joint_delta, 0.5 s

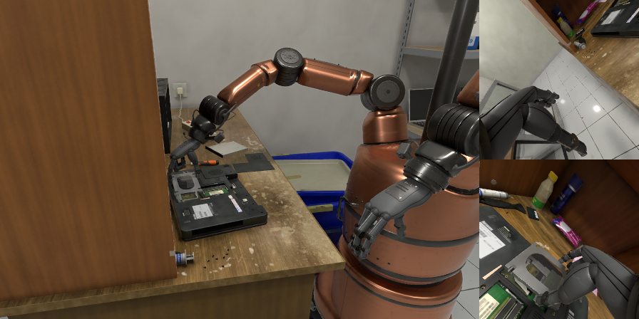R joints 24 63 36 68 105 -30 -141, 690 -189 71, 2 13 -99, 100 0 2, 46, tips 13 -1 105, 13 78 105, 6 38 52, -9 37 47. L joints 6 12 -15 127 -25 0 -1, 438 302 147, -1 0 -100, -100 0 1, 81, tips 13 10 103, 18 -89 104, 3 -89 105, -11 -90 102. Torso joints 35. Camera 803 627 483, -30 -86 -40, -94 33 0

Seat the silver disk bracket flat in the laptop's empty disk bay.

R501502498500497503503485t500516501i501486500m500500500r500500500
